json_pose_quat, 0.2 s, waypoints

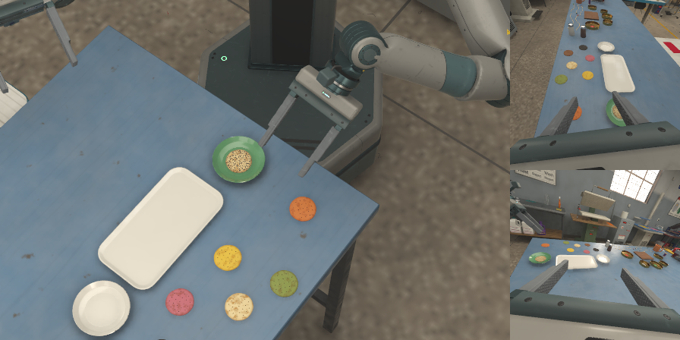R 507 -457 1032, 80 51 -33, 57 -82 11, 128. L 603 17 940, 53 -50 -69, -52 -83 21, 84. Camera 1379 52 2363, -46 -5 -89, -8 100 -2
{"right": {"position": [0.507, -0.457, 1.032], "rotation": [0.130, -0.769, -0.273, -0.563], "gripper": 0.128}, "left": {"position": [0.603, 0.017, 0.940], "rotation": [0.199, 0.893, -0.213, 0.343], "gripper": 0.084}}

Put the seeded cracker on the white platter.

{"right": {"position": [0.506, -0.457, 1.032], "rotation": [0.130, -0.769, -0.273, -0.564]}, "left": {"position": [0.579, -0.034, 0.916], "rotation": [0.121, 0.931, -0.161, 0.306], "gripper": 0.078}}
